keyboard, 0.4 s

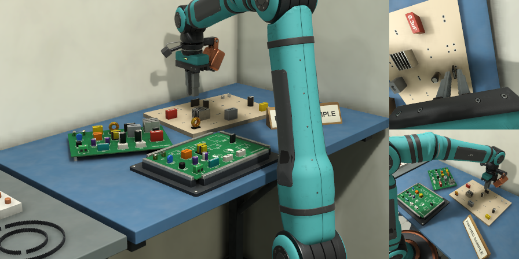R -13 540 1925, 0 100 0, -61 1 79, 15. Base. Camera 601, 0 33 95, 100 1 0

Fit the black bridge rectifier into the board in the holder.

> f7 s1
